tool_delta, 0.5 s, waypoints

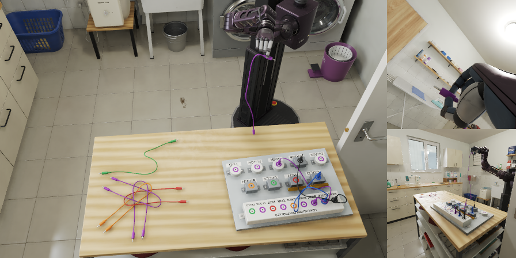R 245 875 993, -11 69 -72, -10 -73 -68, 2, tips 16 29 90, 15 48 91, 6 38 53, -9 36 47, -19 36 43. Base. Camera 1427, -2 79 61, 100 3 0

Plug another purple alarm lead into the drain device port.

R541455553502491475498t500508497i501493496m500500500r500500500l500500500 B500500500
